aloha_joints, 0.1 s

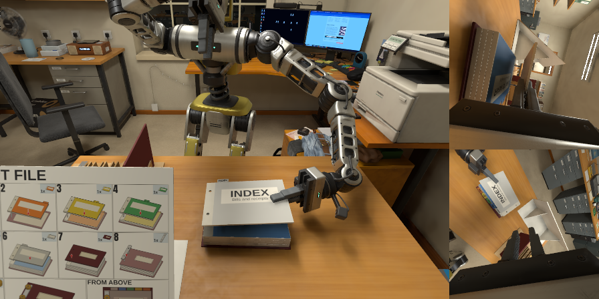R joints 116 -7 -74 79 -103 97 -5, 440 133 1211, 59 13 -80, 81 -5 59, 20. L joints 41 60 -63 57 -1 62 -29, 537 350 889, 58 -81 -8, 3 -8 100, 3. Torso joints 403. Base. Camera 995 362 1327, -80 -26 -55, -31 95 1
[0.717, 1.047, -1.107, 0.992, -0.012, 1.080, -0.513, 0.03, 2.017, -0.117, -1.289, 1.376, -1.801, 1.696, -0.081, 0.19, 0.403, 0.000, 0.000, 0.000]

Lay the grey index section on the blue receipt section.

[0.718, 1.043, -1.107, 0.985, -0.012, 1.085, -0.513, 0.00, 2.017, -0.117, -1.289, 1.376, -1.801, 1.696, -0.081, 0.19, 0.403, 0.000, 0.000, 0.000]
